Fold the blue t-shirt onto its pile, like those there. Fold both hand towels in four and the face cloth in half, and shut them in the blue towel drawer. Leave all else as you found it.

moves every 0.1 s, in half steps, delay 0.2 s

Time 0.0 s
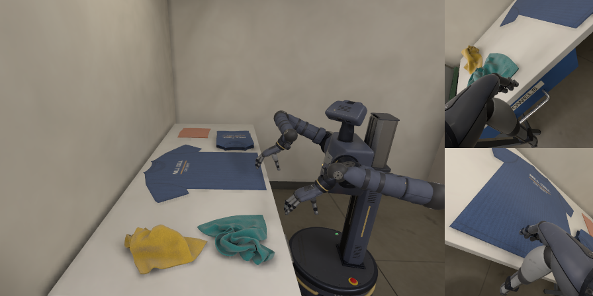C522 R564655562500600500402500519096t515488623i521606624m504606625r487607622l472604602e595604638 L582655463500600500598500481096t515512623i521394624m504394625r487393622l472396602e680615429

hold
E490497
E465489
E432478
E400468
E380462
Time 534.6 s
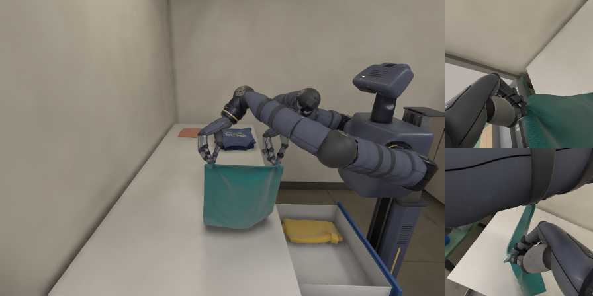C522 R542580430499594466400500504000t514539625i522552626m504551626r487547622l472549609e565557524 L490579430499594466600504506000t516463624i522449626m505451626r488453622l472451609e570555392

R500450500e500454500 L500452500e500454502
R500456500e500456500 L500456500e500456500
R500458500e500458502 L502458500e500456500
R502458500e500458500 L502458500e500456500
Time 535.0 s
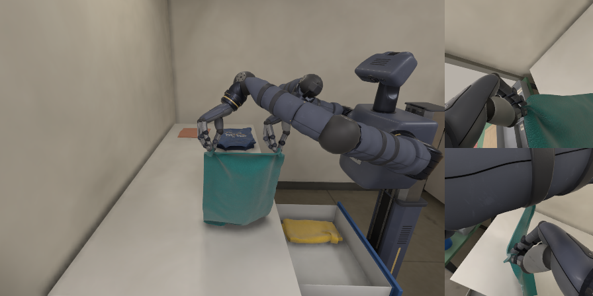C522 R542570430499594466400500504000t514539625i522552626m504551626r487547622l472549609e566549523 L490570430499594466600504506000t515463624i522449626m505451626r488453622l472451609e570548393

R502458500e500458500 L500456500e500456500
R500456500e500456500 L500456500e500456502
R500458500e500458502 L500458500e500460500
R500460502e500460500 L500460500e500460500
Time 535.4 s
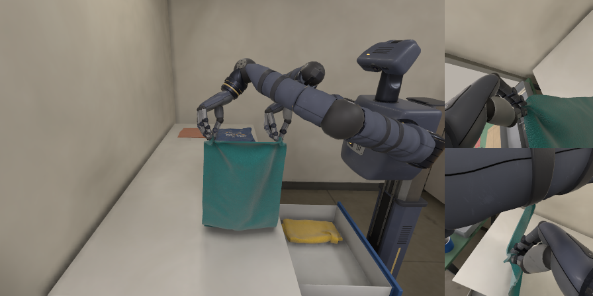C522 R542560430499594466400500504000t514539625i522552626m504551626r487547622l472549609e566538524 L490559430499594466600504506000t515463624i522449626m505451626r488453622l472451609e570536392

R500460502e500460500 L500458500e500460500
R500458500e500460500 L500458500e500458502
R502458500e500460500 L502460502e500460500
R502460500e500460500 L502462502e500460500
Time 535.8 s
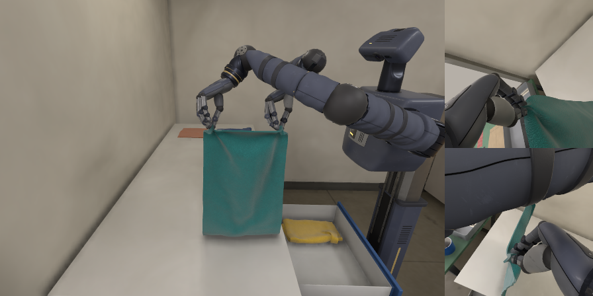C522 R542551430499594466400500504000t514539625i522552626m504551626r487547622l472549609e566529524 L490550430499594466600504506000t515463624i522449626m505451626r488453622l472451609e570527393

R500462500e500460500 L502460500e500460500
R500460500e500460500 L500458500e500460500
R502460500e500460500 L500460500e500460500
R502462500e500462500 L500464500e500462500
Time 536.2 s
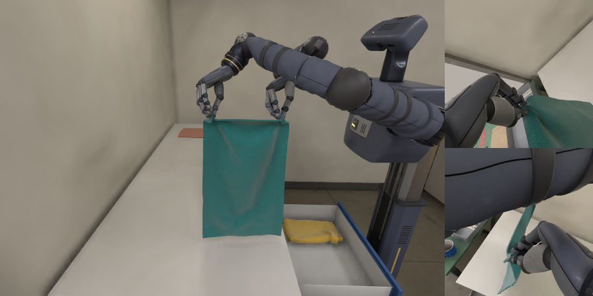C522 R542543430499594466400500504000t514539625i522552626m504551626r487547622l472549609e566520524 L490542430499594466600504506000t515463624i522449626m505451626r488453622l472451609e570519393

R500470500e498466502 L500470500e498466498
R500480500e498474502 L500478500e499474496
hold
hold
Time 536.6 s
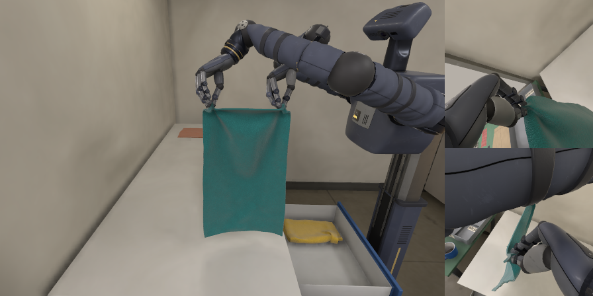C522 R542536430499594466400500504000t514539625i522552626m504551626r487547622l472549609e565513524 L490535430499594466600504506000t515463624i522449626m505451626r488453622l472451609e570511392

L500500500
hold
hold
hold
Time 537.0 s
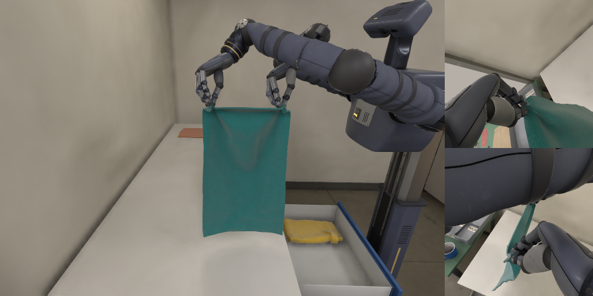C522 R542536430499594466400500504000t514539625i522552626m504551626r487547622l472549609e565513524 L490535430499594466600504506000t515463624i522449626m505451626r488453622l472451609e570511392

hold
hold
hold
hold
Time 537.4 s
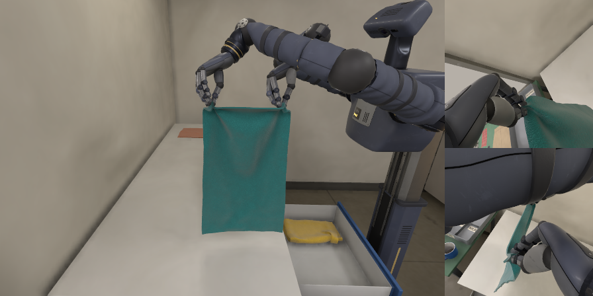C522 R542536430499594466400500504000t514539625i522552626m504551626r487547622l472549609e565513524 L490535430499594466600504506000t515463624i522449626m505451626r488453622l472451609e570511392

hold
hold
hold
hold
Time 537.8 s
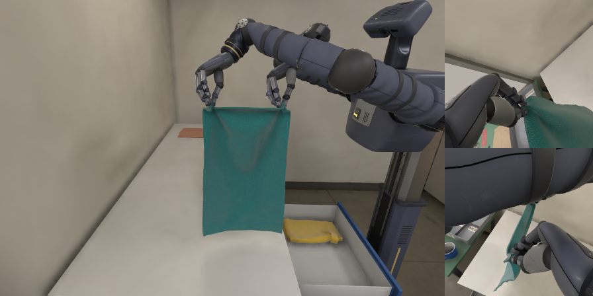C522 R542536430499594466400500504000t514539625i522552626m504551626r487547622l472549609e565513524 L490535430499594466600504506000t515463624i522449626m505451626r488453622l472451609e570511392

hold
hold
hold
hold
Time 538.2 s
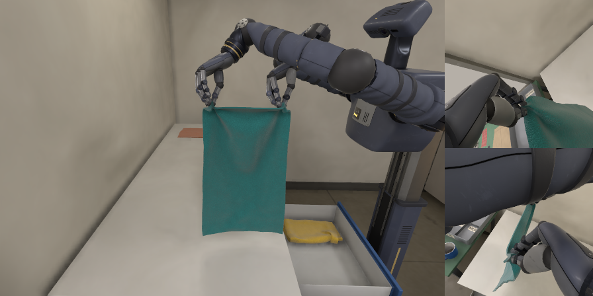C522 R542536430499594466400500504000t514539625i522552626m504551626r487547622l472549609e565513524 L490535430499594466600504506000t515463624i522449626m505451626r488453622l472451609e570511392

R500502500 L500502500
R500504502 L500508502
R500508502 L498510502
R499510504 L498512502
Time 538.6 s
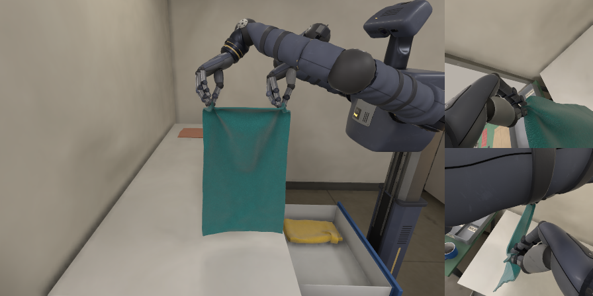C522 R542537430499594466400500504000t514539625i522552626m504551626r487547622l472549609e565513524 L490536430499594466600504506000t515463624i522449626m505451626r488453622l472451609e570512392

R499512504 L497512504
R499512504 L499514506498500500500
R499512506 L499514506
R498514508 L500516508
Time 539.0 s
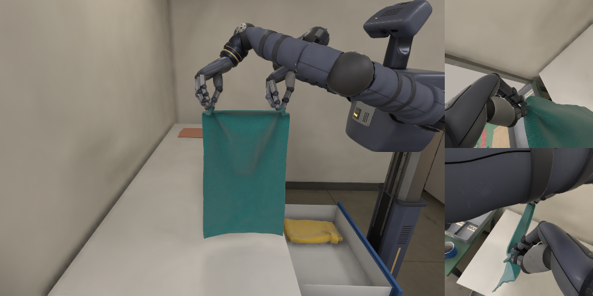C522 R542539431499594466400500504000t514539625i522552626m504551626r487547622l472549609e565515525 L490539431499594466600504506000t515463624i522449626m505451626r488453622l472451609e569513392

R500516510 L500518510
R500520510 L500522510
R501522515 L501524515
R502524521 L500524520
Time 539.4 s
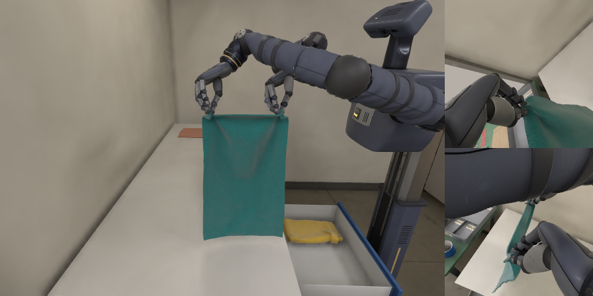C522 R542543433499594466400500504000t514539625i522552626m504551626r487547622l472549609e564517527 L490543433499594465600503506000t516463624i522449626m505451626r488453622l472451609e568515393

R502524529 L500526529
R503528537 L503528537502500500500
R502532543502500500500 L504530544
R501532547 L503532547502502500500e491506527
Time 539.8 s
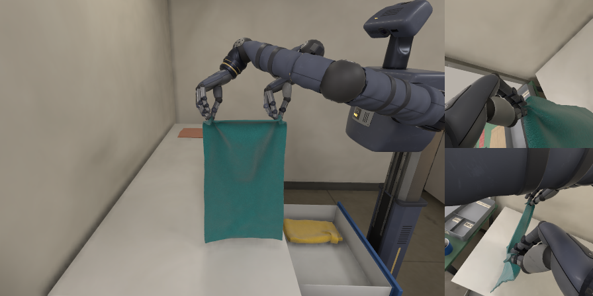C522 R542548437499594466400500504000t514539625i522552626m504551626r487547622l472549609e563520531 L490548437499594466600503506000t516463624i522449626m505451626r488453622l472451609e567517395

R503534547502500498500 L501536547502500500500
R503536547502500498500e503516547 L503536547502500500500
R503540547504500499500e504516550 L503540547502500498500
R502542549e506520550 L502540549504500499500
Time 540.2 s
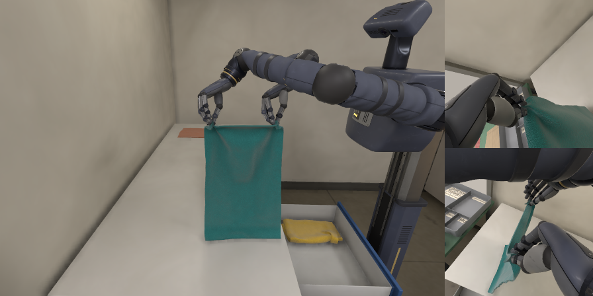C522 R542556449499595467400500504000t514539625i522552626m504551626r487547622l472549609e563525543 L490557449499594467600504506000t516463624i522449626m505451626r488453622l472451609e564520402

R502544551504500501500 L502544551
R502544553504500501500 L502544551504500501500
R504546554504500499500 L504548554
R504548554504500499500 L503548556504500501500
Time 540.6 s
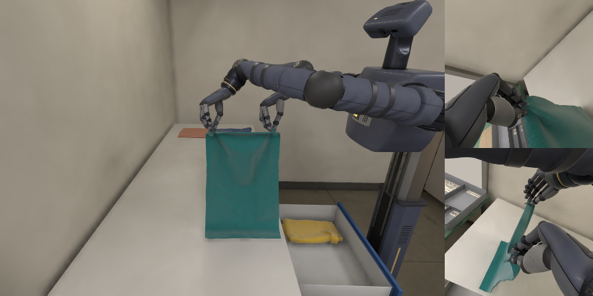C522 R543566460499595470400500504000t514539625i522552626m504551626r487547622l472549609e565530554 L490566460499595470600503506000t516463624i522449626m505451626r488453622l472451609e562525409

R504550554 L503550556
R503552556504500499500 L504550554504500501500
R503550556e523522549 L503550556504500501500
R504550554504500501500 L502550553504500499500
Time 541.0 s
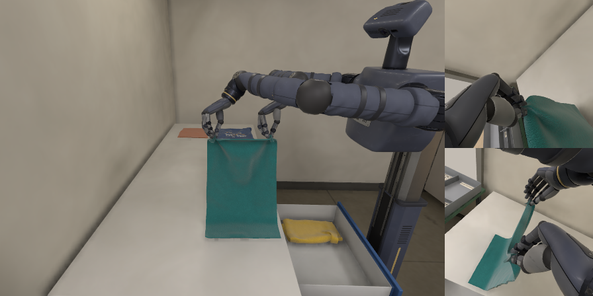C522 R543577472499596472400500504000t514539625i522552626m504551626r487547622l472549609e568537565 L491577472499596472600503506000t516463624i522449626m505451626r488453622l472451609e561531419

R502550551504500501500 L502550551506500499500
R502550551506500499500 L502550551
R502548549 L503548547504500501500
R503546545504500501500 L503544545504500501500e508520540
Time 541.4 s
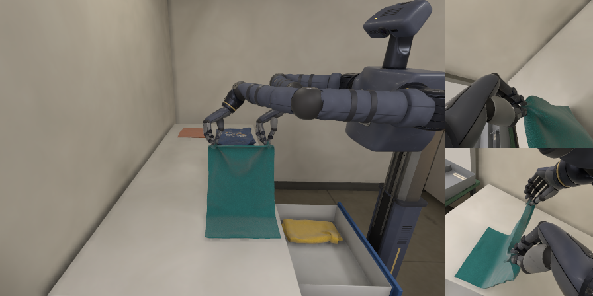C522 R544588483499597476400500504000t514539625i522552626m504551626r487547622l472549609e574542575 L491588483500597475600502507000t516463624i522449626m505451626r488453622l472451609e561538429

R504544544504500501500e526512534 L502542543504500501500e510518543
R502540541504500499500 L502540543504502501500
R502538539504500499500 L502540539506500501500
R503538537504500499500 L503538535
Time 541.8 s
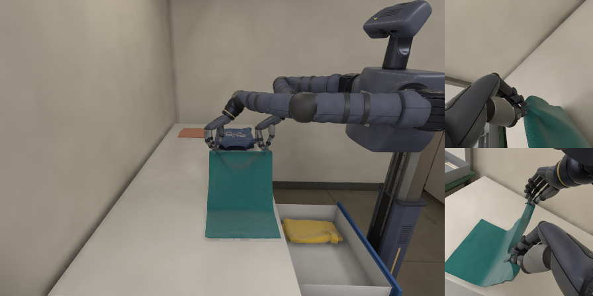C522 R544597493499598478400500504000t514539625i522552626m504551626r487547622l472549609e580545583 L492597493499598478600502506000t516463624i522449626m505451626r488453622l472451609e563542439

R502534533504500501500 L502534533504500501500
R502532531504500501500 L502532531
R502530529 L502530529504500501500
R501526525502500498500 L501524525504500501500
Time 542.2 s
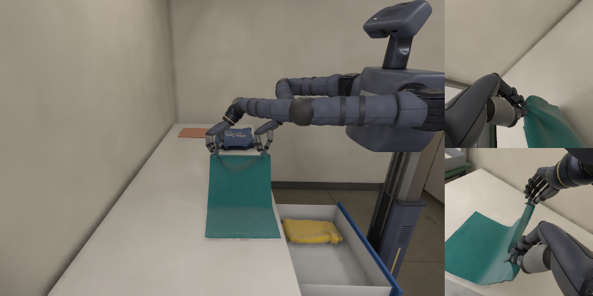C522 R544605501499598481400500504000t514539625i522552626m504551626r487547622l472549609e585549588 L492605500499598481600502507000t516463624i522449626m505451626r488453622l472451609e566547447

R501514515 L500514512
R501504504502500500500 L499504504
hold
hold
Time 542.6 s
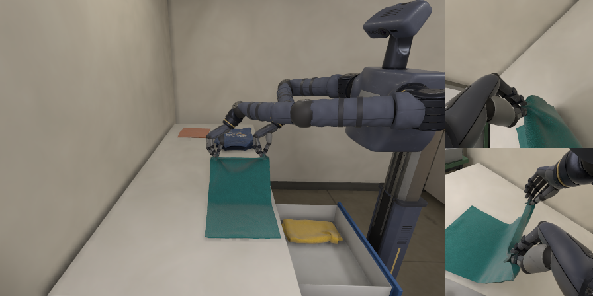C522 R545608504500598482400500504000t514539625i522552626m504551626r487547622l472549609e587550591 L492609504499598482600502507000t516463624i522449626m505451626r488453622l472451609e568550451

hold
hold
hold
L500498500
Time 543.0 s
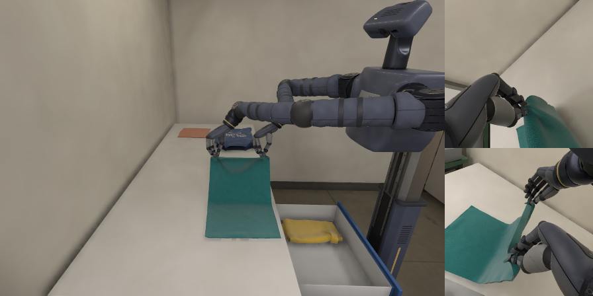C522 R545608504500599483400500504000t514539625i522552626m504551626r487547622l472549609e587550590 L492609504499598482600502507000t516463624i522449626m505451626r488453622l472451609e568550451

hold
hold
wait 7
R500504498 L502504498
R500508498 L502508498
